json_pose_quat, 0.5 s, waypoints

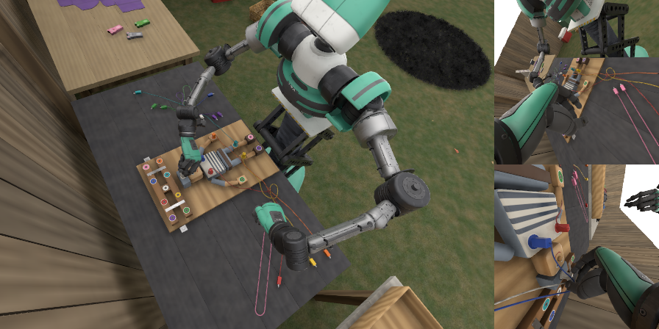R 574 -7 82, 69 16 -70, -21 98 1, 9, tips 21 30 125, 21 63 126, 5 45 117, -9 33 67, -20 34 60. L 461 336 222, 17 -11 -98, 52 86 0, 9, tips 21 -30 124, 21 -63 125, 5 -44 116, -9 -33 67, -20 -34 60. Base. Camera 671 409 928, -34 -33 -88, -83 55 12
{"right": {"position": [0.574, -0.007, 0.082], "rotation": [0.382, -0.098, 0.918, 0.044], "gripper": 0.009, "thumb": [0.021, 0.030, 0.125], "index": [0.021, 0.063, 0.126], "middle": [0.005, 0.045, 0.117], "ring": [-0.009, 0.033, 0.067], "little": [-0.020, 0.034, 0.060]}, "left": {"position": [0.461, 0.336, 0.222], "rotation": [0.099, 0.267, 0.958, -0.029], "gripper": 0.009, "thumb": [0.021, -0.030, 0.124], "index": [0.021, -0.063, 0.125], "middle": [0.005, -0.044, 0.116], "ring": [-0.009, -0.033, 0.067], "little": [-0.020, -0.034, 0.060]}, "base": [0.000, 0.000, 0.000]}

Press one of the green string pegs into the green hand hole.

{"right": {"position": [0.560, -0.014, 0.100], "rotation": [0.375, -0.078, 0.923, 0.037], "little": [-0.019, 0.034, 0.060]}, "left": {"thumb": [0.022, -0.030, 0.124], "ring": [-0.009, -0.033, 0.068], "little": [-0.019, -0.035, 0.060]}}
